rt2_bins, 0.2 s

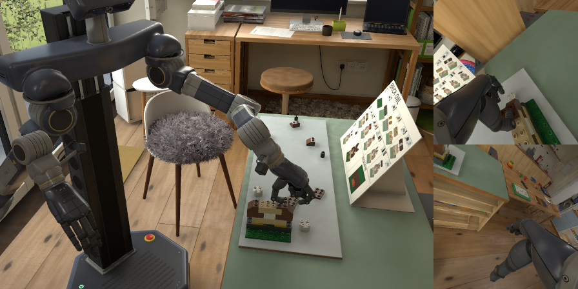R 336 -329 894, 0 0 -100, 100 1 0, 96, tips 15 -12 123, 21 106 124, 4 106 125, -13 107 122, -28 104 102. L 652 123 869, -1 0 -100, -85 -53 0, 23, tips 17 -20 109, 16 -73 108, 6 -43 74, -10 -40 66, -21 -39 59. Base. Camera 1083 -692 1601, -56 65 -51, 76 65 0

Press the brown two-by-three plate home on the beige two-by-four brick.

0 128 128 128 128 128 128 0 128 128 128 128 128 128 128 128 128 128 128 128 128 128 128 127 128 141 128 128 128 195 128 127 127 128 128 128 128 128 128 128 128 128 128 128 128 128 128 128
